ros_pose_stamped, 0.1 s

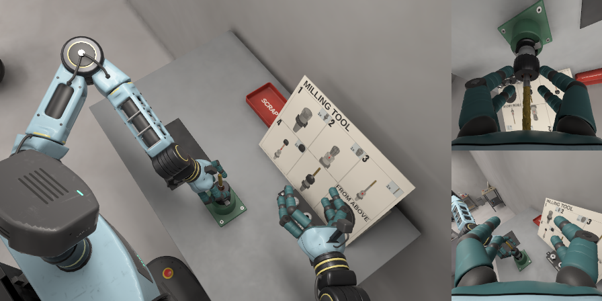R 458 -207 417, 53 81 -23, 75 -58 -32, 83, tips 19 -49 131, 19 50 131, -19 50 131, -19 -50 131. L 403 22 154, 39 -27 -88, 58 82 0, 38, tips 20 27 130, 19 -28 131, -19 -28 131, -19 27 131. Base. Camera 169 -318 1189, 28 35 -89, 74 -67 -4
right_pose: {position: {x: 0.4581, y: -0.2071, z: 0.4171}, orientation: {x: -0.743, y: -0.253, z: -0.489, w: 0.381}}
right_gripper: {position: 0.0827}
right_thumb: {thumb_x: 0.0186, thumb_y: -0.0487, thumb_z: 0.1311}
right_index: {index_x: 0.0186, index_y: 0.0502, index_z: 0.1313}
right_middle: {middle_x: -0.0186, middle_y: 0.0503, middle_z: 0.1313}
right_ring: {ring_x: -0.0186, ring_y: -0.0503, ring_z: 0.1313}
left_pose: {position: {x: 0.4035, y: 0.0222, z: 0.1543}, orientation: {x: 0.294, y: 0.925, z: -0.072, w: 0.231}}
left_gripper: {position: 0.0385}
left_thumb: {thumb_x: 0.0196, thumb_y: 0.0268, thumb_z: 0.1297}
left_index: {index_x: 0.0186, index_y: -0.0279, index_z: 0.1307}
left_middle: {middle_x: -0.0186, middle_y: -0.0279, middle_z: 0.1309}
left_ring: {ring_x: -0.0186, ring_y: 0.0272, ring_z: 0.1308}
base: {forward: 0.0000, left: 0.0000, turn_left: 0.000}

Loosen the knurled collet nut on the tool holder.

right_pose: {position: {x: 0.4433, y: -0.1804, z: 0.3581}, orientation: {x: -0.709, y: -0.293, z: -0.514, w: 0.384}}
right_gripper: {position: 0.0637}
right_thumb: {thumb_x: 0.0186, thumb_y: -0.0373, thumb_z: 0.1311}
right_index: {index_x: 0.0186, index_y: 0.0388, index_z: 0.1313}
right_middle: {middle_x: -0.0186, middle_y: 0.0388, middle_z: 0.1313}
right_ring: {ring_x: -0.0186, ring_y: -0.0388, ring_z: 0.1313}
left_pose: {position: {x: 0.4017, y: 0.0250, z: 0.2118}, orientation: {x: 0.294, y: 0.925, z: -0.071, w: 0.230}}
left_gripper: {position: 0.0534}
left_thumb: {thumb_x: 0.0187, thumb_y: 0.0347, thumb_z: 0.1308}
left_index: {index_x: 0.0186, index_y: -0.0347, index_z: 0.1308}
left_middle: {middle_x: -0.0186, middle_y: -0.0346, middle_z: 0.1310}
left_ring: {ring_x: -0.0186, ring_y: 0.0347, ring_z: 0.1309}
base: {forward: 0.0001, left: 0.0001, turn_left: 0.000}
